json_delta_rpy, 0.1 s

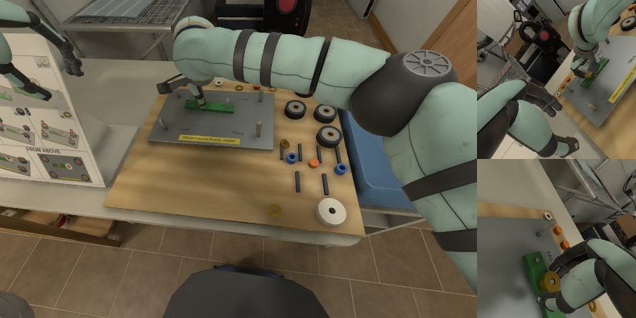R 602 177 57, 0 -1 -100, 89 45 0, 31, tips 12 18 104, 18 61 106, 4 61 106. L 418 298 243, 0 0 -100, -98 17 0, 42, tips 12 -12 104, 17 -66 105, 3 -67 105. Base. Head 7 42. Camera 223 13 394, 51 9 -85, 12 -99 -3

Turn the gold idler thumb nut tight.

{"right": {"position": {"x": 0.0, "y": 0.1, "z": 0.3}, "rotation": {"roll": 0.1, "pitch": 0.0, "yaw": 11.4}}, "left": {"grip": 0.53}}
